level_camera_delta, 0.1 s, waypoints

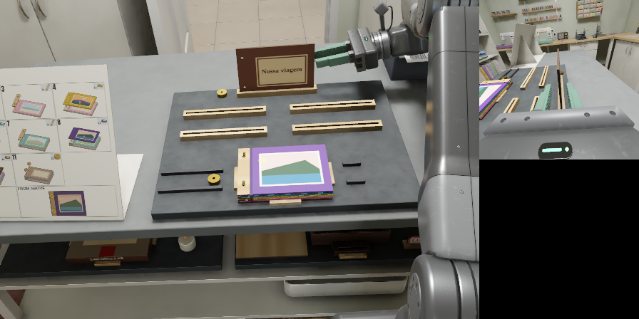R 139 592 947, -98 17 0, 1 2 100, 30. Base. Camera 1586, -6 69 72, 100 8 0

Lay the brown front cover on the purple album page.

R486502500502500499500 B500500499
